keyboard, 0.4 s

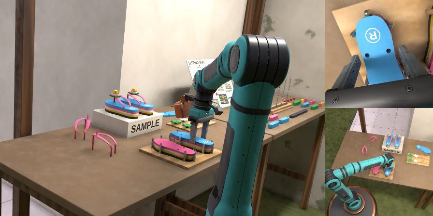R 192 469 1442, 0 100 0, -62 0 -78, 68. Camera 526, 3 25 97, 99 -11 0

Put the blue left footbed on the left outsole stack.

> a8 r30 w37 e8
